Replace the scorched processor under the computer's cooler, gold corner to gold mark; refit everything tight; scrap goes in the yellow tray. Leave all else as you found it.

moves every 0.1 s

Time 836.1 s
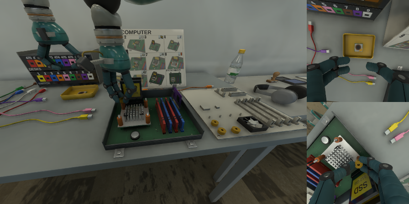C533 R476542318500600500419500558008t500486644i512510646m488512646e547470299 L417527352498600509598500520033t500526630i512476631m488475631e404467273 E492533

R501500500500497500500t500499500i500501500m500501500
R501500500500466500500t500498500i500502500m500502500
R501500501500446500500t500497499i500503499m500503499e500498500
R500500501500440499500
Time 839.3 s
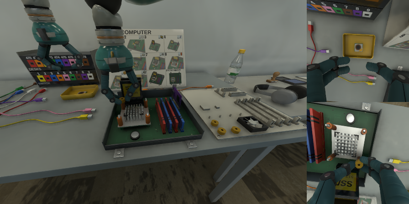C533 R476542318500600500402500479010t500486645i512512646m488513646e547469299 L417527352498600508598500520033t500526630i512476631m488475631e404467273 E492533

R500499499500561501500t500512495i500492497m500492497e500499500
R499499499500561500500t500513495i500491497m500490497
R499499499500550500500t500507497i500495498m500495498
R500500500500526500500t500501500i500499500m500499500
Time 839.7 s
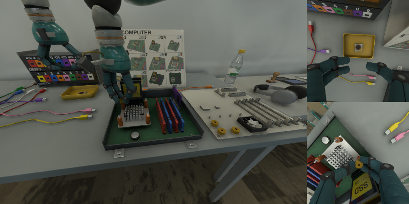C533 R476542318500600500419500558010t500486645i512512646m488513646e547470299 L417527352498600509598500520033t500526630i512476631m488475631e404467273 E492533

R500500500500496500500t500499500i500501500m500502500
R500500501500466500500t500498500i500503500m500503500e500497501
R501500501500447500500t500498499
R501500501500441499500
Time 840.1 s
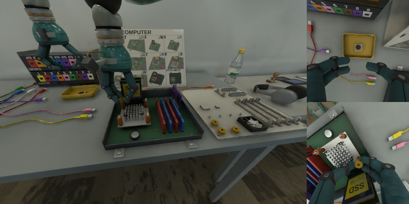C533 R476542318500600500403500524015t500484645i512515646m488516646e547469299 L417527352498600508598500520033t500526630i512476631m488475631e404467273 E492533

R500500501500439499500
R499500501500439500500e499499500
R500500501500451500500t500503501i500496500m500496501
R500500501500474500500
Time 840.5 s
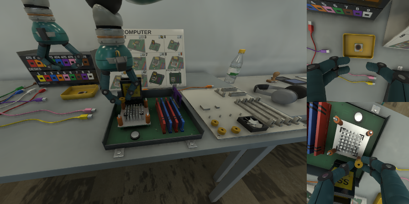C533 R476542318500600500417500445015t500483645i512515646m488516646e547469299 L417527352498600509598500520033t500526630i512476631m488475631e403467273 E492533

R500500500i500496500m500496500
Rt500502499i500498499m500498499
R500500500500512500500t500508496i500494497m500494497
R500500499500535500500t500515493i500489495m500489495
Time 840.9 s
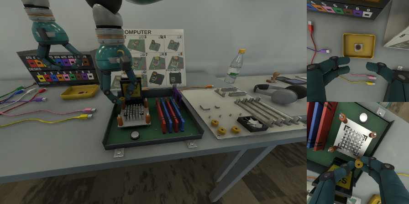C533 R476542318500600500417499444012t500485645i512513646m488514647e547469299 L417527352498600509598500520033t500526630i512476631m488475631e403467273 E492533

R500500499500553500500t500516493i500488495m500488495e500498500
R500500499500559500500
R500499499500560500500i500489496
R499499499500560501500m500489496e500499500
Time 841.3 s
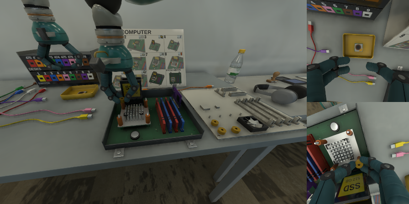C533 R476542318500600500403500523008t500487644i512512646m488512646e547470299 L417527352498600509598500520033t500526630i512476631m488475631e403467273 E492533

R499500499500549501500t500508497i500494498m500494498
R500500499500526500500t500501500i500499500m500499500
R500500500500497500500t500499500i500501500m500501500
R500500501500466500500t500498500i500503500m500502500
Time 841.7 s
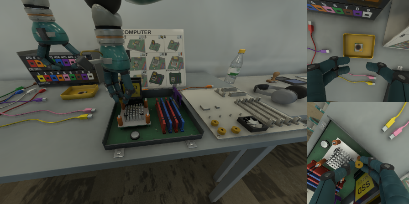C533 R476542318500600500419500559011t500485645i512513646m488514646e547469299 L417527352498600509598500520033t500526630i512476631m488475631e403467273 E492533

R500500501500447500500t500498499m500503499
R500500501500440499500e499498500
R500500501500439499500m500502500
R500500501500440500500t500499500i500501499
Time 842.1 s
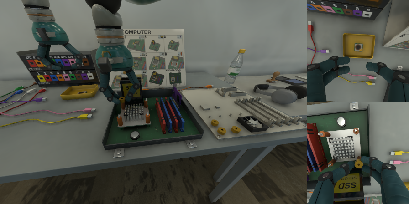C533 R476542318500600500402500480015t500484644i512516646m488516645e547469299 L417527352498600508598500520033t500526630i512476631m488475631e403467273 E492533

R500500501500451500500t500502501i500496500m500498501
R500500501500474500500i500497501m500497501
R500500500500492500500t500503501m500496501
Rt500498500i500502500m500495500e499496500
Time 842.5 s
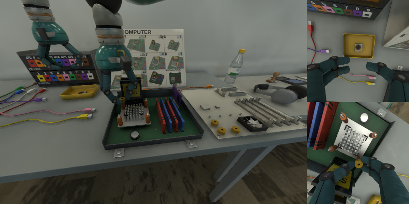C533 R476542318499600500421499439013t500484646i512514647m488515647e547470299 L417527352498600509598500520033t500526630i512476631m488475631e403467273 E492533

Rt500501500i500499500m500499500
Rt500507497i500494498m500496498
Rt500513495i500489496m500491496
Rt500511496i500491497
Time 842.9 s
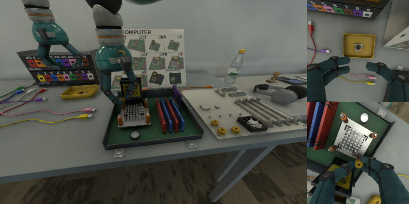C533 R476542318500600500421499439011t500485645i512513647m488514647e547469299 L417527352498600509598500520033t500526630i512476631m488475631e404467273 E492533

Rt500511495i500492497m500491496
Ri500492497m500491496
R500500500500503500500
R500500499500523500500t500511496i500491497
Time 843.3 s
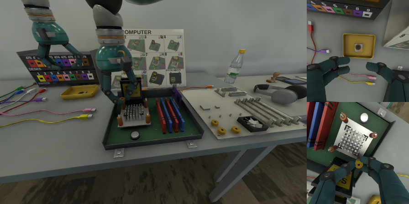C533 R476542318500600500420499440009t500486645i512512646m488513646e547469299 L417527352498600509598500520033t500526630i512476631m488475631e403467273 E492533

R500500499500546500500
R500500499500558500500
R500500499500560500500e500498500
R500500499500560500500t500513494i500490496m500490496
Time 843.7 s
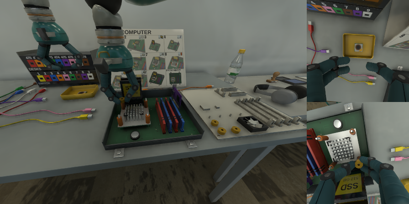C533 R476542318500600500401500512009t500486645i512512646m488513646e547470299 L417527352498600509598500520033t500526630i512476631m488475631e403467273 E492533

R500500499501558500500t500511495i500492497m500491497
R500500499501539500500t500504499i500497499m500497499
R500500500500513501500t500499500i500501500m500501500
R500500500500480500500t500498500i500502500m500502500
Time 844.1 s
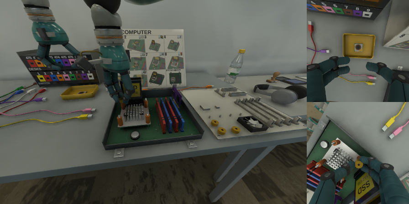C533 R476542318500600500422500563010t500486645i512513646m488514646e547470299 L417527352498600509598500520033t500526630i512476631m488475631e403467273 E492533

R501500501500454500500t500497500i500503500m500503500e499497500
R500500501500442499500t500497500i500503500m500503500
R500499501500440499500i500502500
R500501500499440499500
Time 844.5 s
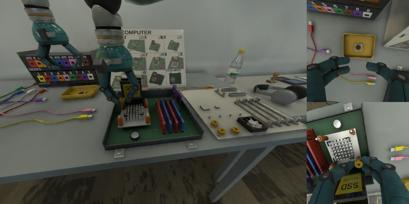C533 R476542318500600500400500502017t500482645i512516647m488517646e547470299 L417527352498600509598500520033t500526630i512476631m488475631e404468273 E492533

R500500501500442500500t500503500i500496500m500497500e499499501
R499500501500462500500t500504500i500495500m500496500
R500500501500485500500t500504500i500495500m500496500
Rt500499500i500499500m500499500
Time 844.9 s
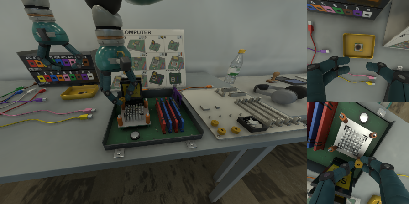C533 R476542318500600500421500439013t500484646i512514647m488515647e547469299 L417527352498600509598500520033t500526630i512476631m488475631e404467273 E492533

R500500500500503500500t500506498i500495498m500496499
R500500500500523500500t500512495i500490496m500491497
R500500500500545500500t500517492i500487494m500488494
R500500499500557500500e501498500
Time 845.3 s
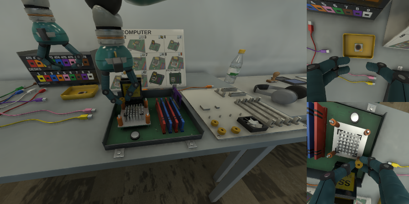C533 R476542318500600500405500468009t500486645i512512646m488512646e547470299 L417527352498600509598500520033t500526630i512476631m488475631e404467273 E492533

R500499499500561501500t500515493i500487495m500489495
R500499499501561501500m500489496
R500499499500558500500t500512495i500490496m500491497e500499500
R500499499500539500500t500505499i500496499m500497499
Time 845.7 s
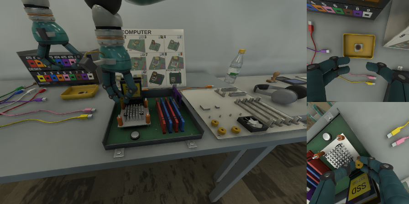C533 R476542318500600500410500543008t500487644i512511646m488512646e547469299 L417527352498600509598500520033t500526630i512476631m488475631e403467273 E492533

R500499500500513500500t500499500i500501500m500500499
R500499500500480500500t500498500i500502500m500502500
R501500501500454500500t500497499i500503499m500502499
R500500501500442500500e500499500
